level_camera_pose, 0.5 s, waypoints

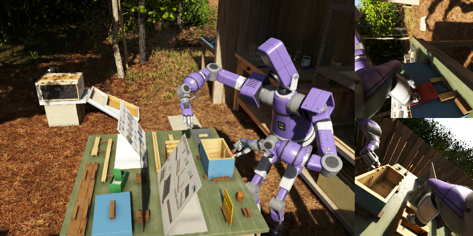R 78 775 1472, 2 99 -13, 14 -14 -98, 29, tips 15 24 124, 23 69 125, 6 69 125, -10 40 67. L 329 876 1333, -81 58 -11, 15 2 -99, 5, tips 15 -31 124, 16 -59 125, 7 -44 63, -10 -43 56. Base. Camera 988, 0 44 90, 100 -1 0
R519694618502599487514486402029t500500500i500500500m500500500r500500500 L582719583419558489515502401005t500500500i500500500m500500500r500500500 B500500500

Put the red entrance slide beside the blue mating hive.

R519694618502599487514486402030 L582728583419558489515502401000t501486496i502514495
